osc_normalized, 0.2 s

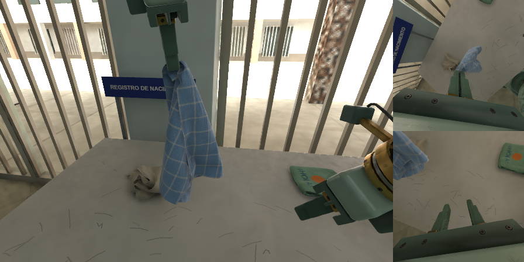R 465 -148 209, 43 24 -87, 48 -88 0, 40. L 549 99 420, 39 0 -92, -86 -36 -37, 2. Base. Head 8 26. Camera 228 13 450, 89 13 -44, 14 -99 0

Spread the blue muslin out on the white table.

[0.004, 0.064, 0.024, 0.045, -0.056, 0.048, 0.34, 0.006, 0.003, -0.003, -0.064, 0.004, 0.148, 1.00, 0.000, 0.000, 0.000, 0.000, 0.000]
